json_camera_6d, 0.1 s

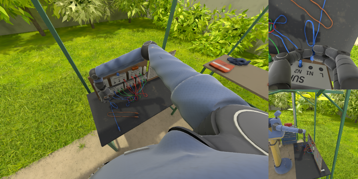R -273 108 952, 4 59 80, -83 47 -30, 1, tips 0 -14 159, 15 9 160, -15 11 160. Base. Head -23 49. Camera 913, 0 -65 -76
{"arm": {"position": [-0.273, 0.108, 0.952], "rotation": [0.553, 0.656, -0.513, -0.832, 0.468, -0.299], "gripper": 0.001, "thumb": [0.000, -0.014, 0.159], "index": [0.015, 0.009, 0.160], "middle": [-0.015, 0.011, 0.160]}, "base": [0.000, 0.000, 0.000], "head": [-0.407, 0.851]}

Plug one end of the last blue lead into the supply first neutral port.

{"arm": {"position": [-0.288, 0.102, 0.980], "rotation": [0.516, 0.678, -0.523, -0.855, 0.442, -0.272], "gripper": 0.000, "thumb": [0.000, 0.008, 0.144], "index": [0.015, -0.009, 0.149], "middle": [-0.015, -0.008, 0.149]}, "base": [0.000, 0.000, 0.000], "head": [-0.406, 0.851]}
